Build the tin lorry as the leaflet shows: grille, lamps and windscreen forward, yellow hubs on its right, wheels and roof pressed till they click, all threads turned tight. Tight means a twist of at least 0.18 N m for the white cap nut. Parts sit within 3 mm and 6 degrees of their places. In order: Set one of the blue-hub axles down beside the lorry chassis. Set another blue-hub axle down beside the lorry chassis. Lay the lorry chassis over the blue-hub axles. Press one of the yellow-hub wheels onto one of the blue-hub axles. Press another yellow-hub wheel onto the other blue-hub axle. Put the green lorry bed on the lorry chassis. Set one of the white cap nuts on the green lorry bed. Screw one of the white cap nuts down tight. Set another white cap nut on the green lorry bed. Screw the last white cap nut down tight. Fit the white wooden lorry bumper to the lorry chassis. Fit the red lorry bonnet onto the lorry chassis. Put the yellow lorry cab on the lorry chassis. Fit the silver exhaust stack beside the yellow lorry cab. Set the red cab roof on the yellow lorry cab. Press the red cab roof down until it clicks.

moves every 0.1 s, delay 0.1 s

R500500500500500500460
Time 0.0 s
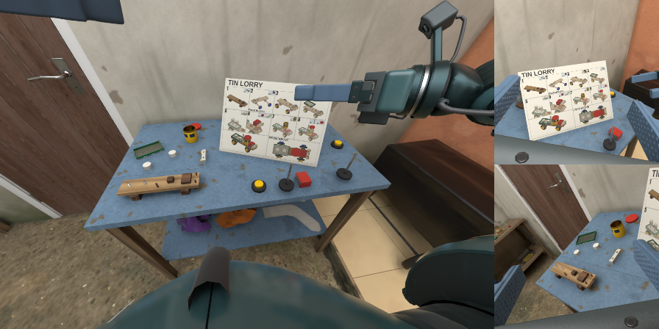C543 R529526328418519553557526578110e631550264 L462496310558514580578519440110e374538261 E491543

R505504502499500498460
R513510505499499495460
R524519511497498492460
R535528515496498488460
R541533516496497485460
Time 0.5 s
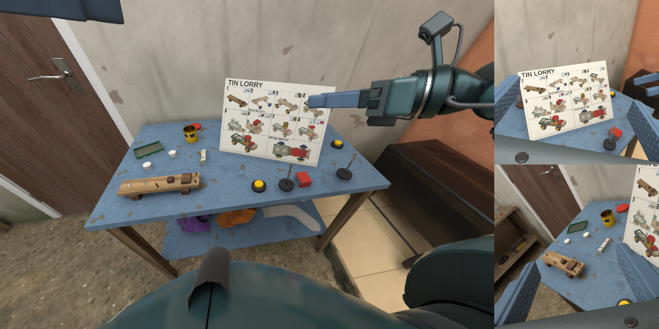C543 R537532332419529551557523579073e630557264 L462496310558514580578519440110e374538261 E491543

R544535517495497484460
R546535518495497484464
R547536519495497483500
R547536519495497483500
R547535518494498483500
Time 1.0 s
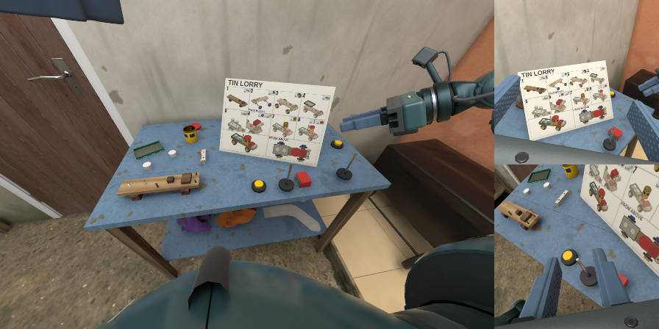C543 R559549340427553543558514580033e629562262 L462496310558514580578519440110e374538261 E491543

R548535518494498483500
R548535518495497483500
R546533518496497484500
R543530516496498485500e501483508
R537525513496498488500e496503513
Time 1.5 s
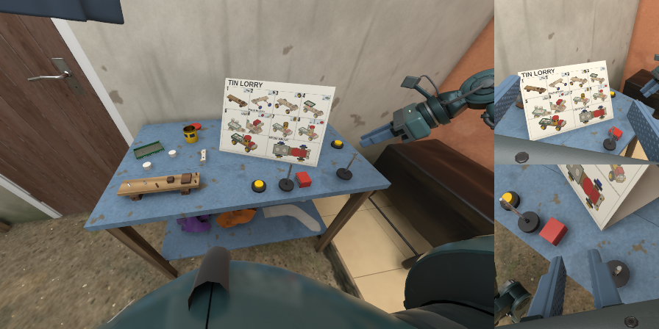C543 R588570351447579532556504583024e632550263 L462496310558514580578519440110e374538261 E491543

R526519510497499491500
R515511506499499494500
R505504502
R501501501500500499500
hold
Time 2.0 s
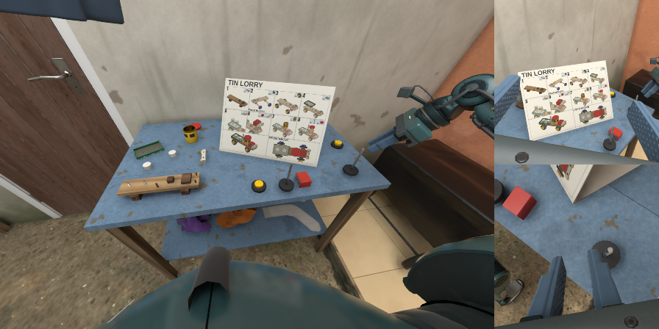C543 R598577355456586528554500584024e630551268 L462496310558514580578519440110e374538261 E491543

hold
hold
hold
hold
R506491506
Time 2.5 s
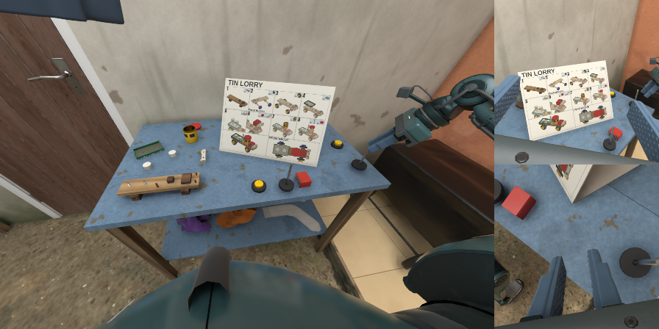C543 R598577355457586528554500584024e630552268 L462496310558514580578519440110e374538261 E491543

R513485513
R519493520
R522506523
R518522519
R510533512
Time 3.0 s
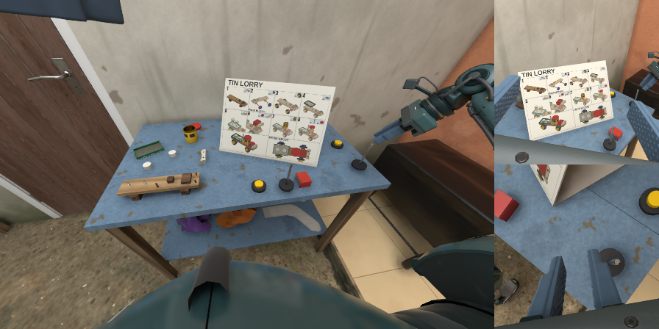C543 R607576363456585528554500584024e625556277 L462496310558514580578519440110e374538261 E491543

R503532507
R497526506
R494521505
R493518504
R496510503
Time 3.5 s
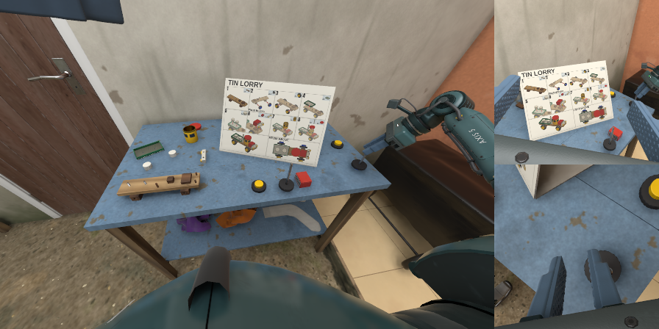C543 R607591367456586528554500584024e623561279 L462496310558514580578519440110e374538261 E491543

R499508500499500500476
hold
hold
R498508499498500500500
hold
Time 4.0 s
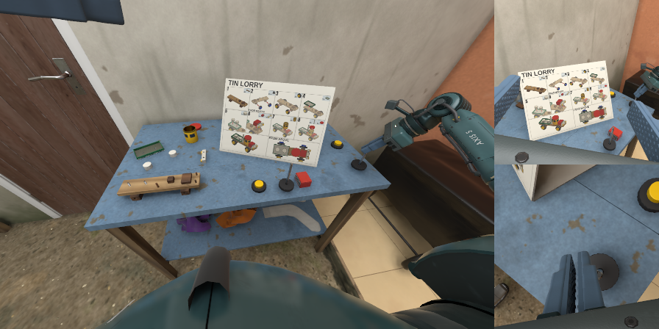C543 R606591368457585529554498584000e623561280 L462496310558514580578519440110e374538261 E491543

hold
R500498500
hold
hold
hold
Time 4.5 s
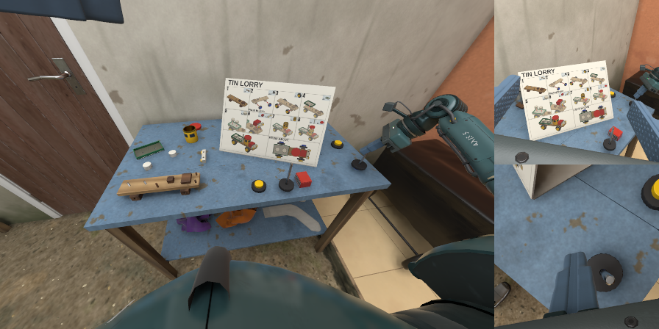C543 R606593368457586528554500584000e623562279 L462496310558514580578519440110e374538261 E491543

hold
hold
R500500500500500500524
hold
hold
hold
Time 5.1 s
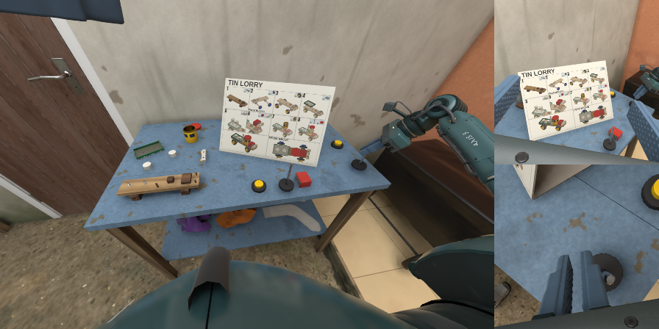C543 R606593368457586528554500584015e623562279 L462496310558514580578519440110e374538261 E491543

hold
hold
R503496499
R507488496
R510479494
R511471492
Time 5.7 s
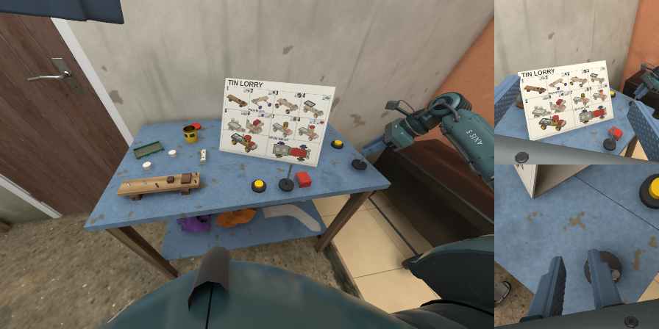C543 R607590367457586528554500584024e623560279 L462496310558514580578519440110e374538261 E491543

R511471493
R509476495
R506485497
R503494498500501500500
hold
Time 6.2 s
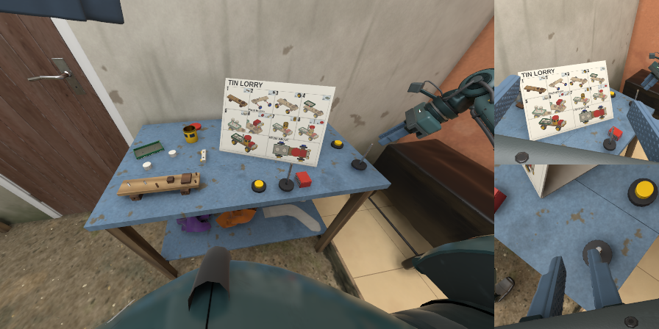C543 R612577364457586528554500584024e625555278 L462496310558514580578519440110e374538261 E491543

hold
hold
hold
R501507506
R503514511
R505519514
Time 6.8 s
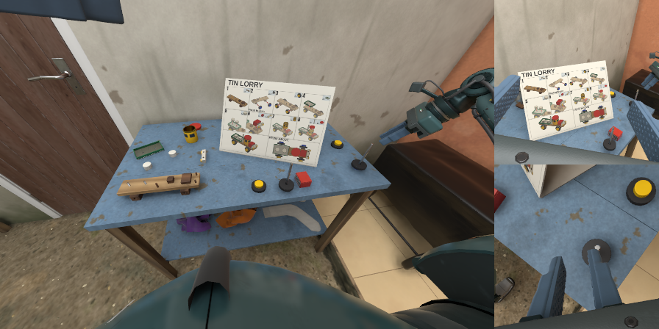C543 R613578365457586528555500584024e625555279 L462496310558514580578519440110e374538261 E491543

R504522514
R499521511
R495518507
R494516504500500500500
R495514503
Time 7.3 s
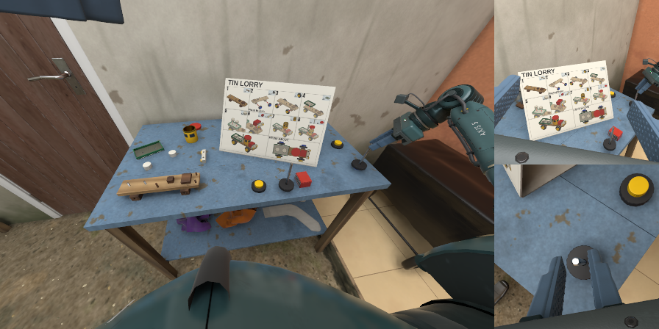C543 R613589371457586528555500584024e621559284 L462496310558514580578519440110e374538261 E491543

R497508502
hold
R500500500
R500500500500500500476
hold
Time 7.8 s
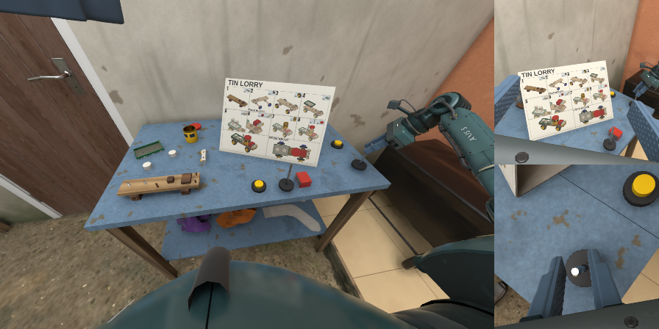C543 R612593372457586528555500584024e620561284 L462496310558514580578519440110e374538261 E491543

hold
hold
hold
hold
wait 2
R499489500
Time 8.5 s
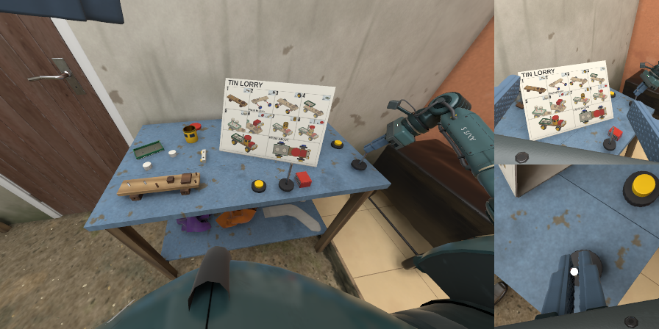C543 R612593372457586528555500584007e620561284 L462496310558514580578519440110e374538261 E491543

R495477500
R481469498
R465467496
R453467495e497501504
R445471494
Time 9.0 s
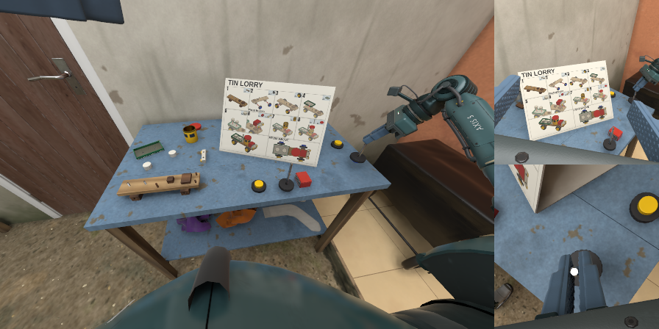C543 R603581371457586528555500584007e621558285 L462496310558514580578519440110e374538261 E491543

R440482493
R438491493
R437496493
R437499493
R437500492
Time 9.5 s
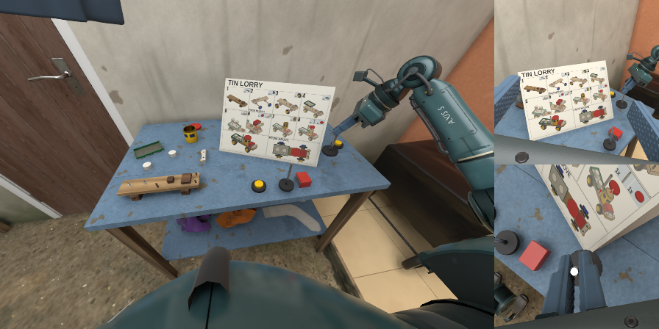C543 R570571367457586528555500584007e616561290 L462496310558514580578519440110e374538261 E491543

R437500492500499501500
R437500493
R436500493e467509524
R437499493e463508524
R437500493e461505523
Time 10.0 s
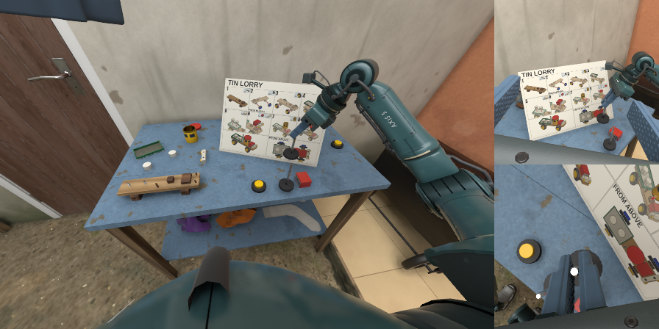C543 R535572363457586528554500584007e601566302 L462496310558514580578519440110e374538261 E491543

R438501493e459503521
R438503493
R440511493
R442520493
R448529493
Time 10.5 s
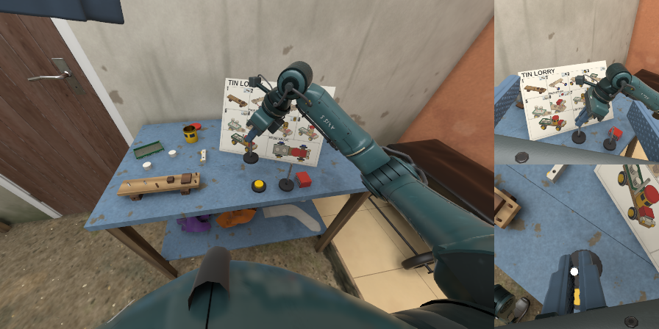C543 R500574360457586527554501584007e578568313 L462496310558514580578519440110e374538261 E491543

R455534494
R467530496
R479521497
R490511499
hold
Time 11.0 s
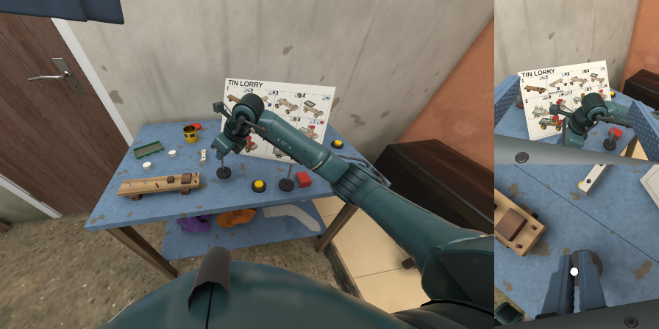C543 R478589357457586527554501584007e564574313 L462496310558514580578519440110e374538261 E491543

hold
hold
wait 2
R500502500501500499500
R500504500
R500505500
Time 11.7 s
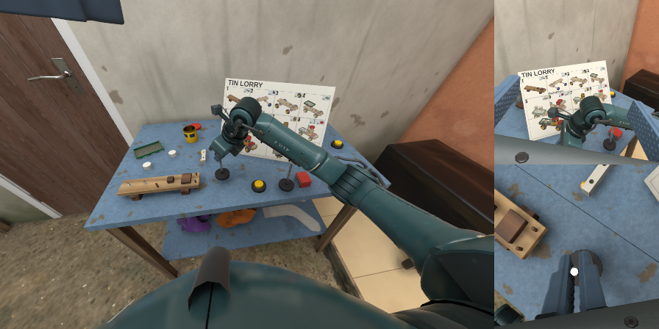C543 R477590357457586528554500584007e563574313 L462496310558514580578519440110e374538261 E491543

R500505500
R500505500
R500504500
R500504501
R500504501
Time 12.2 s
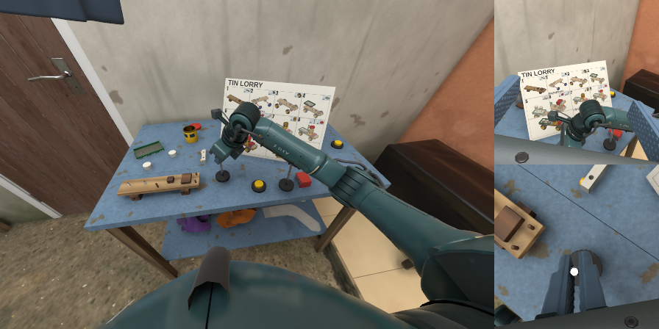C543 R477593357457586528554499584007e564575313 L462496310558514580578519440110e374538261 E491543

R500500500
hold
hold
hold
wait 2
R500500500500500500513
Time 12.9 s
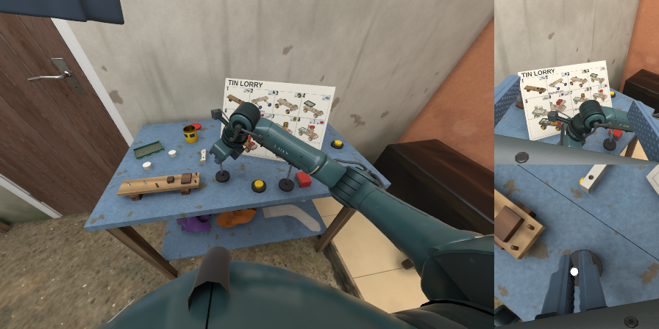C543 R477593357457586528554499584007e564575313 L462496310558514580578519440110e374538261 E491543

hold
hold
hold
R502497499 L502503501499500500460
R505489497 L509511504498501502460
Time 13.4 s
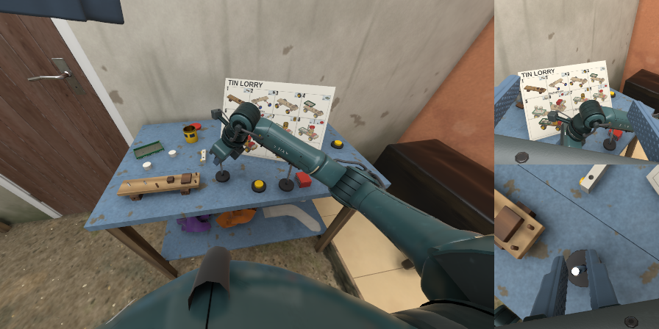C543 R477593357457586528554500584020e564575313 L462496310558514580578519440110e374538261 E491543

R509480495 L518521508496503504460
R512474493 L528533513493504505460
R513470495 L535543517491505506460
R513466502501500501500 L539547518490506507460
R512462510501501502500 L539548518490506507460
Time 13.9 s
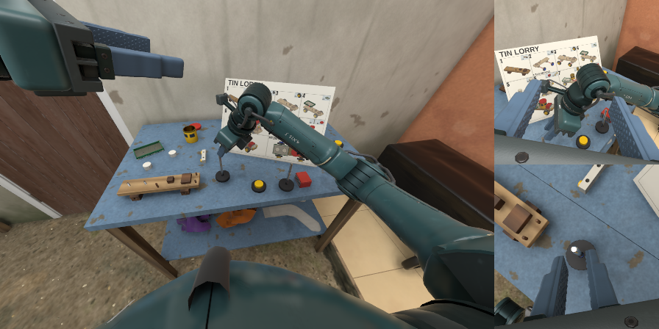C543 R483579354457586529554499584020e567571314 L476513317562529573571518432065e380541271 E491543

R513457520502502503500 L539548518490506507463
R513452528503502504500 L539548518490506507500
R513450530503502505500 L539548518490506507500
R513451529503502505500e497475507 L539547518490505507500
R513452528503502504500e494475506 L538547518491505508500
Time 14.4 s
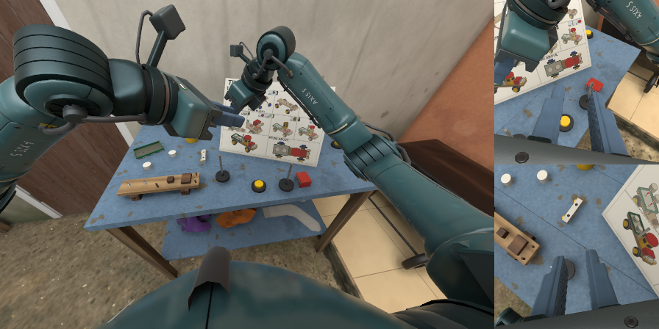C543 R491554367452581534557500582020e569558319 L498540327564550558561513422024e396548287 E491543

R511457525502502504500e495474505 L538547518491506507500
R508468519502501503500 L538547518490506507500
R505481512502501502500 L538546518490506507500
R503491506 L537544517490505507500
L532540516491505506500
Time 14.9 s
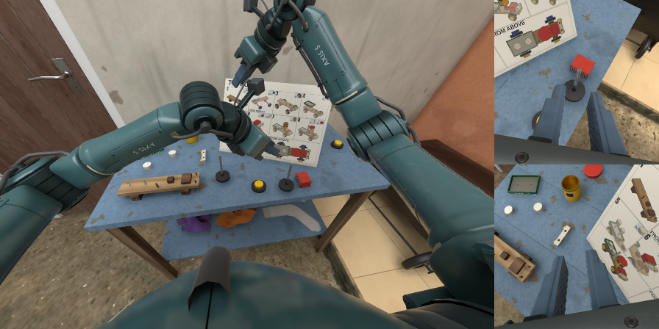C543 R495536377448577538559500581020e566546321 L519566337561569539550505413024e416555298 E491543

L524530512494504504500
L515519508496502502500
L506508504
hold
L500499501500500500500
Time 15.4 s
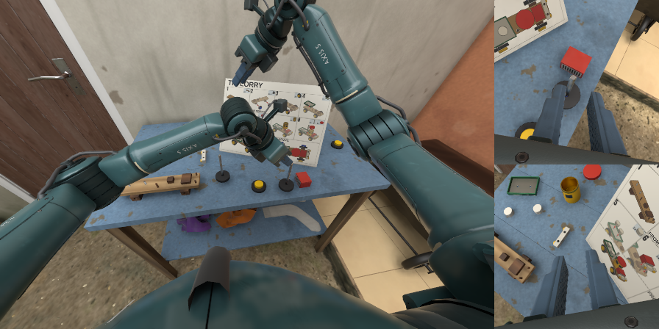C543 R495536378448576538559500581020e566545321 L529578341559575530545500411024e429558301 E491543

hold
hold
L503507502
L506515505
L509520507
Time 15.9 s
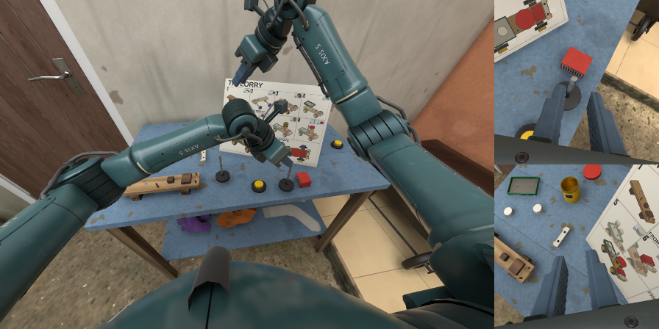C543 R495536378448576538559500581020e566546321 L530581342558576530545500411024e430558301 E491543

L510521508
L509519507
L509517506
L509514505
L508512503
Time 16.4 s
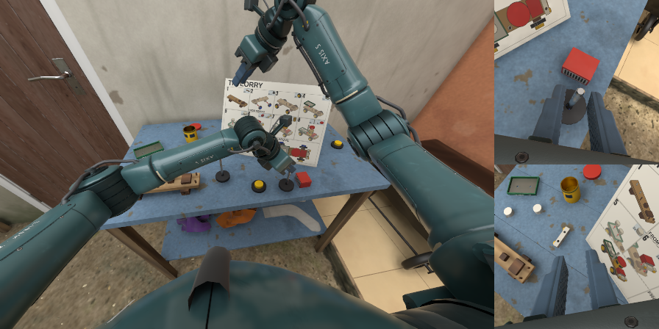C543 R495536378448577538559500581020e566546321 L535591346559576530545500411024e435562300 E491543

L504507502
hold
hold
L500500500500500500476
hold
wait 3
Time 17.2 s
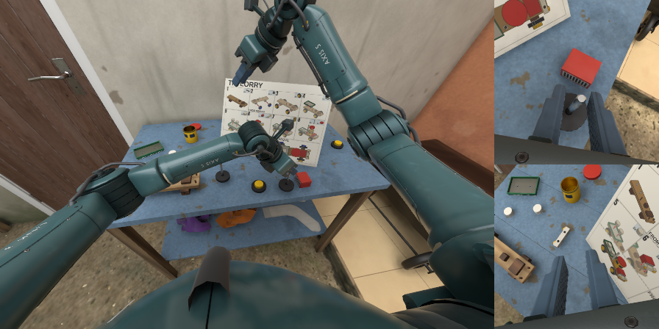C543 R495536378448576538559500581020e566546321 L537594347559575530545500411024e437564300 E491543

hold
hold
hold
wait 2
R509500502500503500500
R521500504500506500500
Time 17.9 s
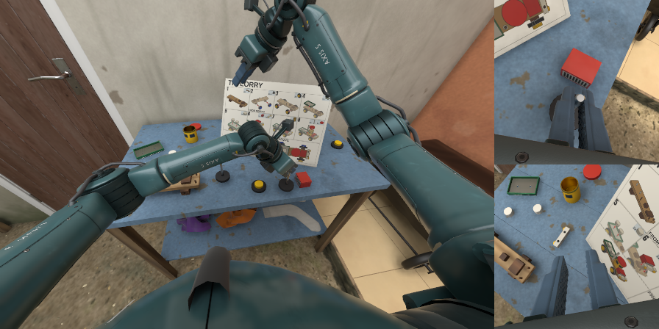C543 R495536378448576538559500581020e566546321 L537594347558576530545500411006e437564300 E491543

R535500507500510500500
R545500509500513500500 L500498500
R552500510500515500500 L500488500
R555500510500516500500 L499475500
R556500510500516500500e526504491 L496461500
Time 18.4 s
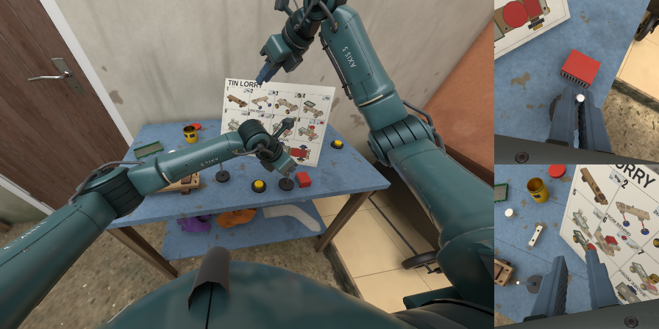C543 R516536382457576548574500567020e579547319 L537591347559575530545500411006e437563300 E491543

R555500510500516499500 L493450502
R552500510499516499500 L491443503
R548500509500515500500 L489439503
R537500506500511500500 L483440503
R524500504500507500500 L476443505
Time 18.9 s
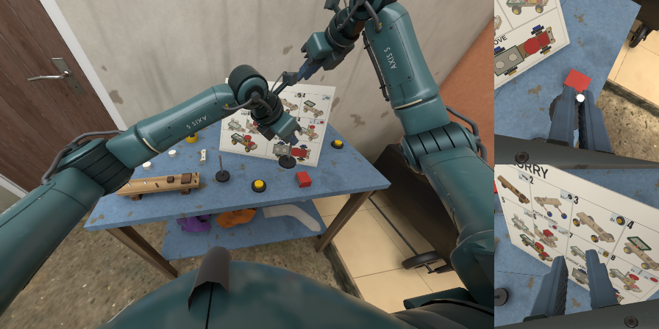C543 R545536387473577559591500541020e593548313 L533563348559575530545500411007e436548304 E491543

R511499502 L463453509
R503500501 L452465512
L444479514
L440491515
L438498515
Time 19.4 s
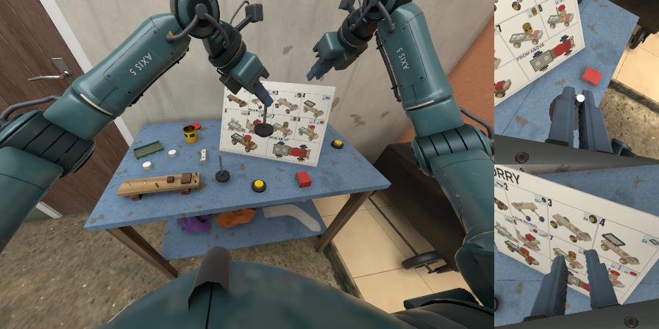C543 R552536388477577560593500536020e595547312 L510540353559575530545500411007e424537302 E491543

L438502515
L439508515500499501500
L441517514
L450532512500500500500
L461545510
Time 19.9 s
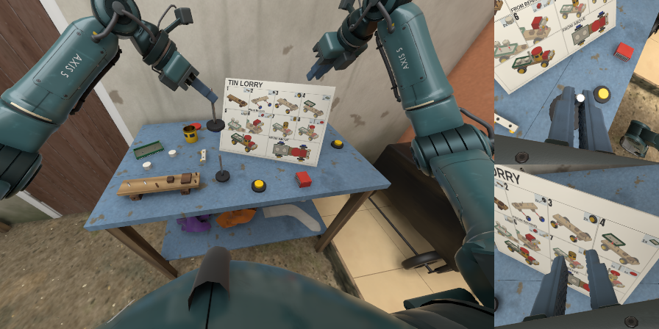C543 R552536388477577560593500536020e595547312 L476543360558576530546500411007e405541294 E491543

L474555507
L483560504
L488561503
L491557502
L493545502
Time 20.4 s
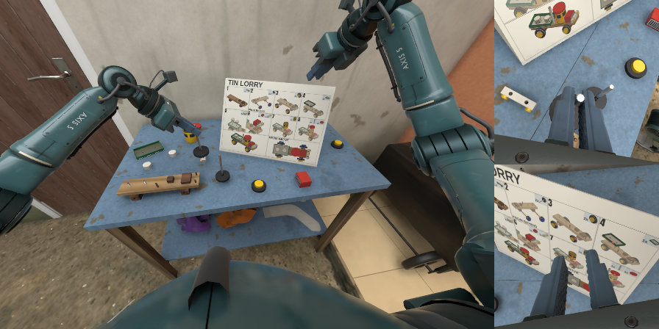C543 R552536388477577560593500536020e595547312 L462573364559575530545500411007e397557286 E491543

L495530501
L498515500
hold
L500500500
hold
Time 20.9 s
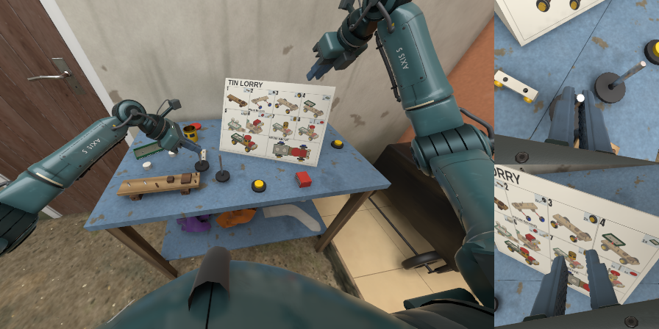C543 R552536388477577560593500536020e595547312 L460588364558576530546500411007e396564283 E491543

L498500500
L490502503
L480504507
L473506510
L470507512
L472506511
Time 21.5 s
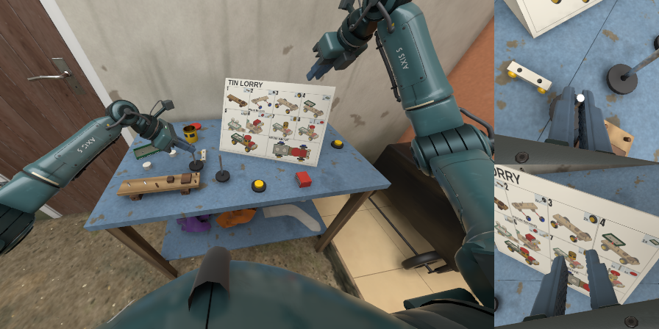C543 R552536388477577560593500536020e595547312 L452589367558576530545500411007e395564282 E491543

L477505508
L487503504
hold
hold
hold
L500501501
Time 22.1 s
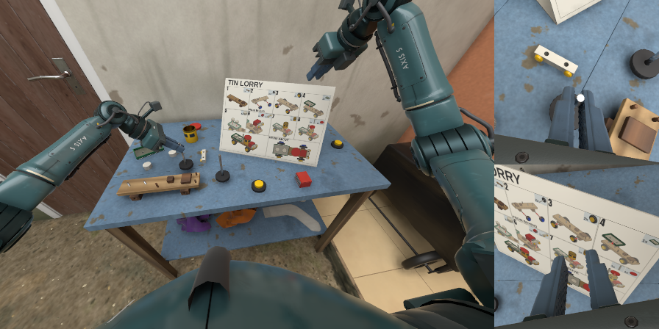C543 R552536388477577560593500536020e595547312 L442592370558575530545500411007e395563282 E491543

L501503502500499500500
L502505502
L501505501
L500505500
L499506499
